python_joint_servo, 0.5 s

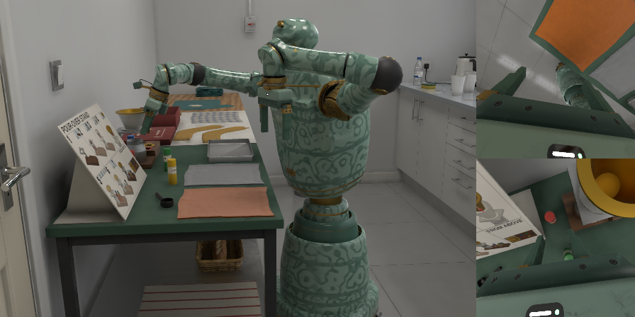R joints 117 26 -93 82 113 -112 119, 654 -173 159, 36 -20 -91, -47 -88 1, 45. L joints 159 68 -122 118 157 -122 89, 418 333 214, 0 0 -100, 0 -100 0, 110. Torso joints 206. Base. Camera 1085 1500 492, -41 -87 -25, -90 43 -2
right.servo_j([2.041, 0.458, -1.630, 1.439, 1.972, -1.951, 2.085])
right.gripper.move(0.045)
left.servo_j([2.767, 1.180, -2.127, 2.063, 2.745, -2.122, 1.549])
left.gripper.move(0.110)
torso.move(0.206)
base.move(0.000, 0.000, 0.000)

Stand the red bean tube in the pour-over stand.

right.servo_j([1.936, 0.373, -1.632, 1.239, 1.822, -1.843, 2.025])
left.servo_j([2.767, 1.181, -2.127, 2.062, 2.746, -2.122, 1.547])
